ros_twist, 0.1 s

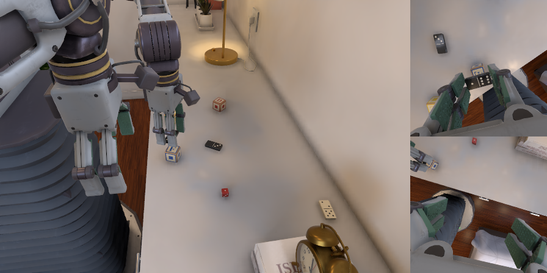R 380 -257 223, 1 1 -100, 0 -100 -1, 112. L 461 -41 94, 1 0 -100, -38 -93 0, 47. Camera 487 -552 510, 9 75 -65, 99 -12 0

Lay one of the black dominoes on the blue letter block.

right_twist: {linear: {x: 0.000, y: 0.000, z: 0.000}, angular: {x: 0.00, y: 0.00, z: 0.00}}
right_gripper: {position: 0.112}
left_twist: {linear: {x: -0.002, y: 0.004, z: -0.073}, angular: {x: 0.00, y: 0.05, z: -0.04}}
left_gripper: {position: 0.037}
